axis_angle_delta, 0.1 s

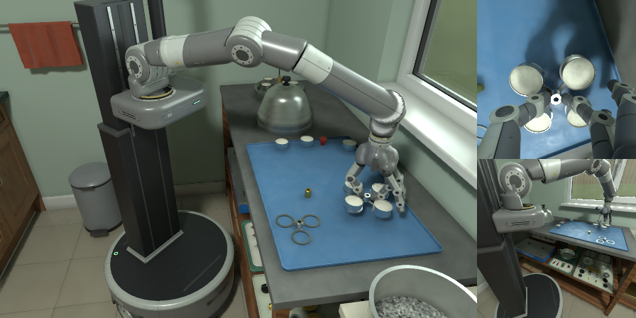R 769 184 845, 1 0 -100, 97 23 0, 15, tips 0 -21 175, 30 95 176, 0 17 178, -30 94 176. Base. Camera 980 -709 1508, -52 66 -54, 79 61 -2

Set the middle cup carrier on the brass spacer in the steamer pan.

position: -2.6 2.3 2.5; rotation: 0.02 0.05 1.00 1.1; gripper: 0.0; thumb: 0.0 1.9 -0.8; index: 0.0 -0.1 0.0; middle: 0.0 -2.9 -1.4; ring: 0.0 0.1 0.0
base: 0.0 0.0 0.0
